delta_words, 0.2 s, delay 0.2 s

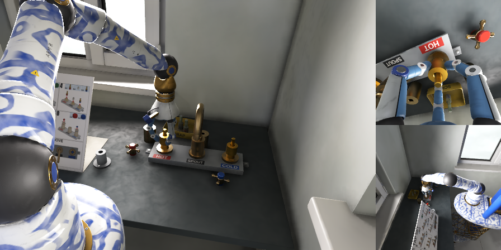R -50 495 719, 0 100 0, -49 1 87, 31, tips 0 -25 146, 21 10 146, -19 11 146. Base. Camera 564, 3 52 85, 100 -6 0

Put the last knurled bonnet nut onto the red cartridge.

R down 1 cw 50 close 15t500509497i489494495m511494496 B500500500
